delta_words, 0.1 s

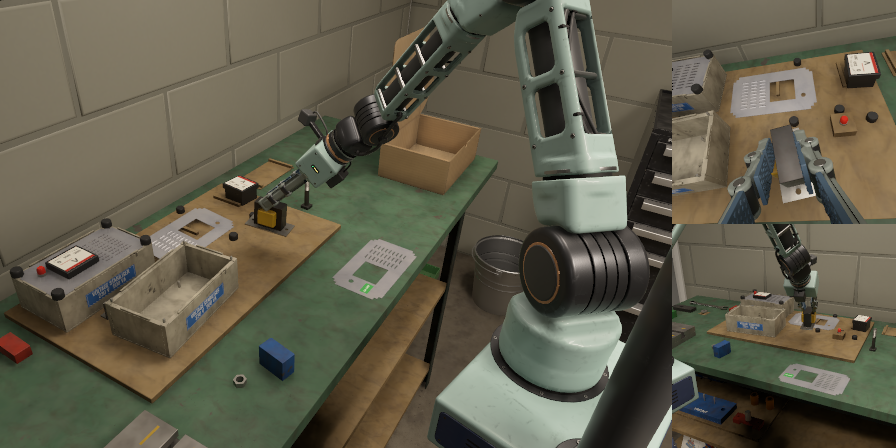R -97 538 941, -66 71 25, 35 -1 94, 25. Base. Camera 691, 3 53 84, 100 -5 0

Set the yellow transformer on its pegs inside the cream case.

R left 27 up 16 near 40 tipleft 1 close 25
